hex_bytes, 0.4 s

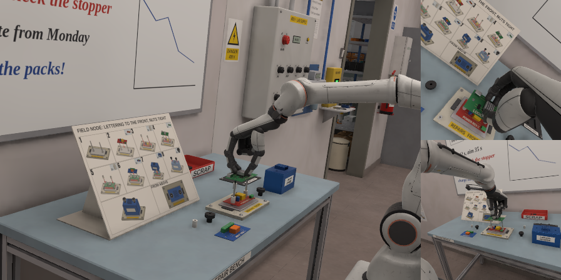R 145 388 1437, 0 100 -2, -88 1 48, 21, tips 23 51 175, 32 94 177, 6 93 175, -14 57 94, -30 56 84. Base. Camera 513, 2 21 98, 99 -10 0

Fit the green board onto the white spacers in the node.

7F87FE822800800800F46800800800800800800800800800800800800800800800800800800
